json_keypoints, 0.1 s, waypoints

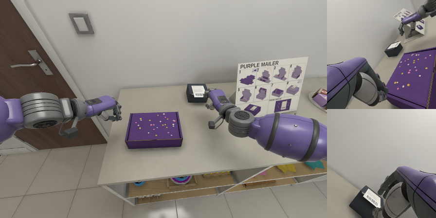R 603 -217 128, 64 4 -77, 76 12 64, 30, tips 15 24 125, 21 69 125, 4 70 125, -13 70 122. L 472 183 157, 22 -16 -96, -75 60 -28, 0, tips 13 -40 124, 22 -49 125, 4 -50 125, -13 -51 122. Base. Head 0 46. Camera 164 0 523, 70 0 -72, 0 -100 0
{"right": {"points": [525.9, -221.5, 220.1, 583.9, -219.6, 112.1, 621.9, -213.5, 144.3], "thumb": [15.0, 24.3, 124.8], "index": [21.0, 69.3, 125.2], "middle": [3.7, 69.6, 125.1], "ring": [-12.7, 70.0, 121.8]}, "left": {"points": [445.1, 202.7, 272.7, 464.3, 188.9, 154.6, 479.4, 176.9, 160.2], "thumb": [13.3, -40.3, 123.7], "index": [21.7, -48.7, 125.0], "middle": [3.8, -50.3, 124.9], "ring": [-12.5, -51.1, 121.8]}, "base": [0.0, 0.0, 0.000], "head": [-0.001, 0.799]}

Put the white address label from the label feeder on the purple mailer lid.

{"right": {"points": [545.1, -276.7, 204.7, 621.2, -270.7, 108.6, 653.5, -267.5, 148.0], "thumb": [15.2, 23.7, 125.1], "index": [21.0, 69.9, 125.2], "middle": [4.0, 69.5, 124.8], "ring": [-12.7, 70.3, 121.8]}, "left": {"points": [459.3, 218.7, 290.3, 460.6, 217.8, 169.9, 475.3, 204.4, 171.8], "thumb": [13.6, -43.2, 122.2], "index": [21.1, -49.9, 125.1], "middle": [3.8, -49.9, 124.8], "ring": [-12.5, -51.3, 121.8]}, "base": [-0.1, -0.3, 0.000], "head": [-0.018, 0.790]}
